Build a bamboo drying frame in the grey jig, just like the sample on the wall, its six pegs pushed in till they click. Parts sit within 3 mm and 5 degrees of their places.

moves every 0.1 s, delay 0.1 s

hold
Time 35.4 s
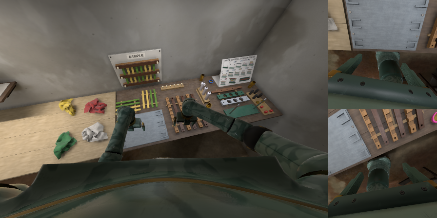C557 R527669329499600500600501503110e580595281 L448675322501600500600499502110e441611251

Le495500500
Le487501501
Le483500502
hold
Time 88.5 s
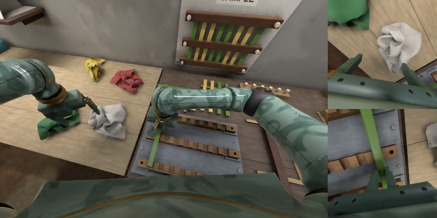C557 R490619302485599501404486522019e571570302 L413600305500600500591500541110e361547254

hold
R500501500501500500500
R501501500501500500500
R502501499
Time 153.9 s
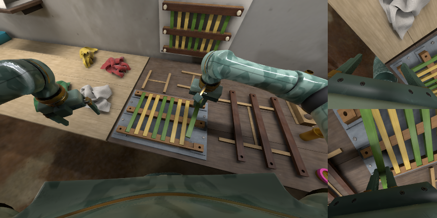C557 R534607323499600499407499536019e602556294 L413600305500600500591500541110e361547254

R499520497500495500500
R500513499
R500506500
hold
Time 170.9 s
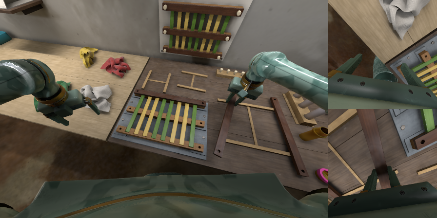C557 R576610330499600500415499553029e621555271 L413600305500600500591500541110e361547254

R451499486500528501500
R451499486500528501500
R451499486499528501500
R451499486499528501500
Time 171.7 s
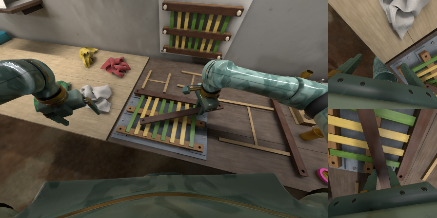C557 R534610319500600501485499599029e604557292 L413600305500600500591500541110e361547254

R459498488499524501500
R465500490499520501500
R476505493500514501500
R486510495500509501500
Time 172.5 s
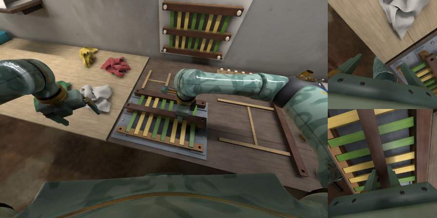C557 R515614314500600500524500597029e587558302 L413600305500600500591500541110e361547254

hold
hold
R500500500
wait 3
R500504499
R500509499501501500500
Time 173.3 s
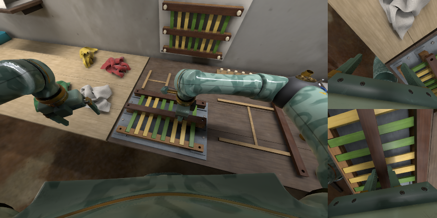C557 R515614314500600500524500597029e587558302 L413600305500600500591500541110e361547254

R501510500
R500507500
R500505500500500501500
R500503499e501507497
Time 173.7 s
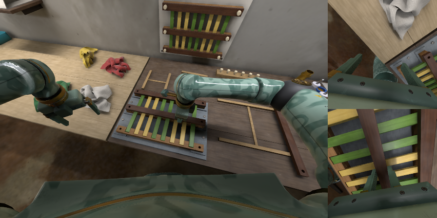C557 R515618314500600501524499597029e586560301 L413600305500600500591500541110e361547254

R500502500
hold
R500501500
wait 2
R500501500500500500517
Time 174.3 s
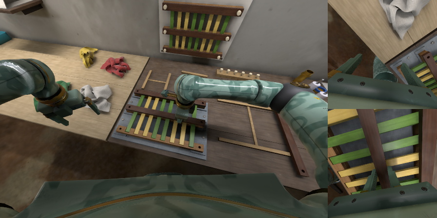C557 R515619314500600501524500597029e587562301 L413600305500600500591500541110e361547254

hold
hold
hold
R501495499
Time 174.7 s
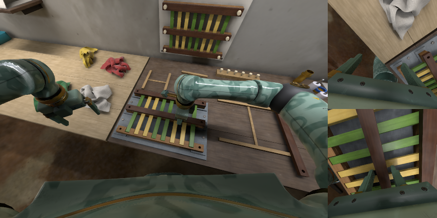C557 R515619314500600500524500597046e587562300 L413600305500600500591500541110e361547254

R501487500
R511480504501499500500
R529476510501498500500
R546480516500497500500
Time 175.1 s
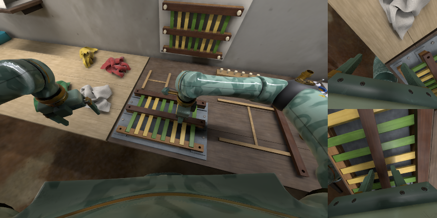C557 R517614314500600501524499597046e589559301 L413600305500600500591500541110e361547254

R556490520499496499500
R560496521500495499500
R561498521500495500500
R562499519500493499500
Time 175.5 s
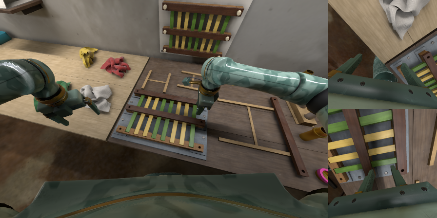C557 R539609323499600501518499598046e605554291 L413600305500600500591500541110e361547254

R562500516500491499500
R564500513500487499500
R564499510500484499500
R564499506500481500500
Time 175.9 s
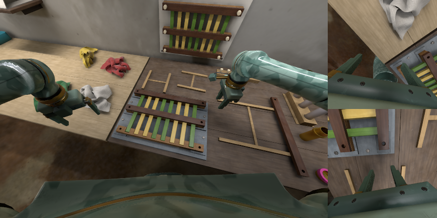C557 R566609330499600501504499600046e618551278 L413600305500600500591500541110e361547254

R564499503501477500500
R565499499501474499500
R564499496500471499500
R563499492500468499500
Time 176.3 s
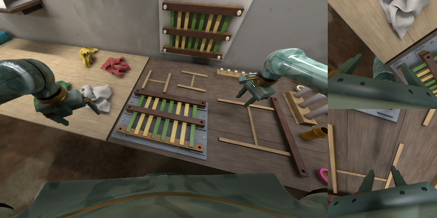C557 R594608332499600501472499596046e626548265 L413600305500600500591500541110e361547254

R563499489500465499500
R564499487500463500500
R563499486500462500500
R557500486500465499500
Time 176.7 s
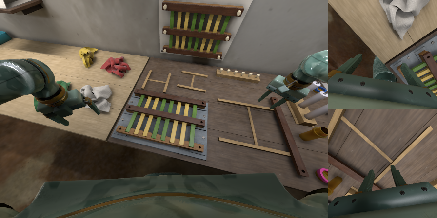C557 R622608328498600500429498570046e630544256 L413600305500600500591500541110e361547254

R549500487500469499500
R538503490500475499500
R525508493500484499500
R514510497500491500500
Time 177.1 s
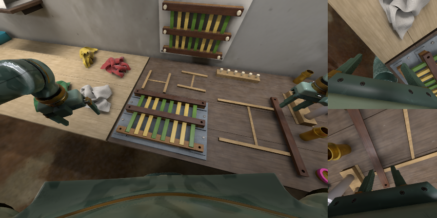C557 R643609322498600500405498532046e632542252 L413600305500600500591500541110e361547254

R505507499
R500503500
hold
hold
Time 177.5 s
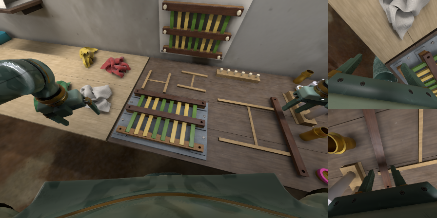C557 R647612321498600500403498524046e631543252 L413600305500600500591500541110e361547254

hold
hold
hold
R500506499
R500513500
